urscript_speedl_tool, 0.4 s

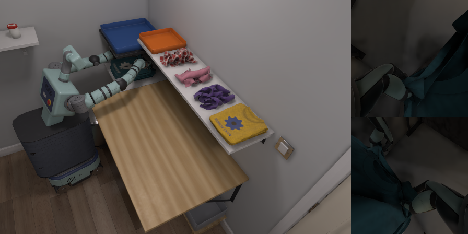R -136 1260 1786, 18 94 28, 52 -33 79, 0, tips 23 37 103, 19 51 106, 3 42 103. L -235 1268 1963, 18 97 14, -77 22 -59, 1, tips 6 -32 103, 18 -42 105, 5 -48 106. Base. Camera 1330, 5 72 69, 100 -7 0

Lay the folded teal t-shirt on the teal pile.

speedl(in_tool([-0.022, 0.007, 0.012, -0.03, 0.00, 0.00]), a=5) # right
rq_move(255) # right
set_thumb([0.000, 0.000, 0.000]) # right
set_index([0.000, 0.000, 0.000]) # right
set_middle([0.000, 0.000, 0.000]) # right
speedl(in_tool([0.012, -0.013, 0.008, 0.02, 0.00, 0.00]), a=5) # left
rq_move(255) # left
set_thumb([0.000, 0.000, 0.000]) # left
set_index([0.000, 0.000, 0.000]) # left
set_middle([0.000, 0.000, 0.000]) # left
set_base([0.000, 0.000, 0.000])
